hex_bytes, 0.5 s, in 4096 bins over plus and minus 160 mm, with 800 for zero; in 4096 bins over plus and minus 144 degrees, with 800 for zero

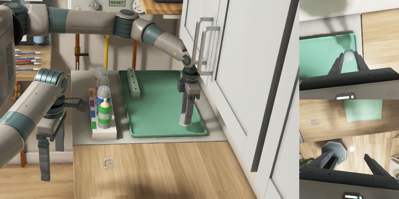R -213 870 1094, 0 100 0, -12 0 -99, 128. L 218 986 1563, 1 100 0, 18 0 -98, 44. Base. Camera 1052, 4 51 86, 100 -8 0

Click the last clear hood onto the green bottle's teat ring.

7FE7FB7FE80080080000026B7CF57E800800800B14800800800
